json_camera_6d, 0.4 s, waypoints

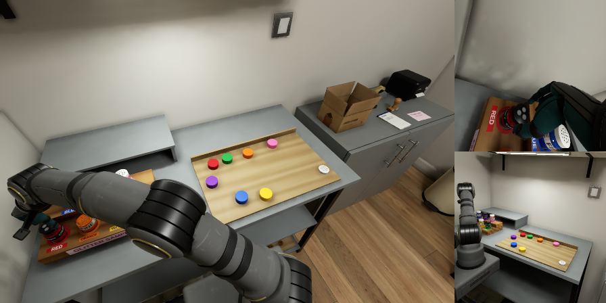R -478 190 543, 0 70 71, -98 -13 13, 31, tips 13 10 104, 13 69 105, 6 37 62. Base. Camera 1484, 0 -70 -71
{"arm": {"position": [-0.478, 0.190, 0.543], "rotation": [-0.179, 0.699, -0.692, -0.984, -0.127, 0.126], "gripper": 0.031, "thumb": [0.013, 0.010, 0.104], "index": [0.013, 0.069, 0.105], "middle": [0.006, 0.037, 0.062]}, "base": [0.000, 0.000, 0.000]}

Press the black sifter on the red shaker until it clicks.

{"arm": {"position": [-0.454, 0.200, 0.548], "rotation": [-0.182, 0.699, -0.691, -0.983, -0.129, 0.128], "gripper": 0.031, "thumb": [0.013, 0.009, 0.104], "index": [0.013, 0.069, 0.105], "middle": [0.006, 0.037, 0.062]}, "base": [0.000, 0.000, 0.000]}
